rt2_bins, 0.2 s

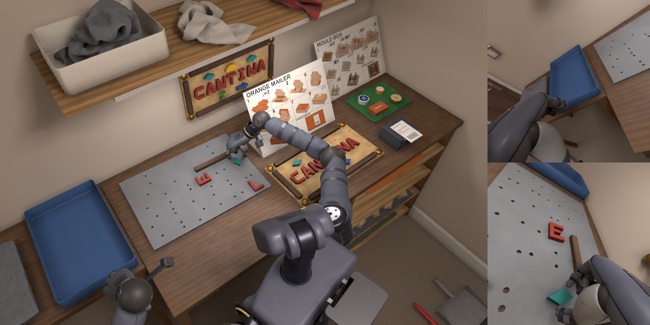R 606 -364 44, 0 0 -100, 69 73 0, 19, tips 15 23 124, 15 71 125, 6 43 74, -10 40 65, -21 39 59. L 360 300 253, 0 0 -100, -100 0 0, 96, tips 15 12 123, 21 -106 124, 4 -106 125, -13 -107 122, -28 -104 102. Base. Camera -139 368 1246, 45 -46 -76, -74 -67 -3

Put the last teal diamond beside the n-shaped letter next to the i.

0 128 128 120 128 128 128 203 128 128 128 128 128 128 128 128 128 128 128 128 128 128 128 128 128 128 128 128 128 0 128 128 128 128 128 128 128 128 128 128 128 128 128 128 128 128 128 128
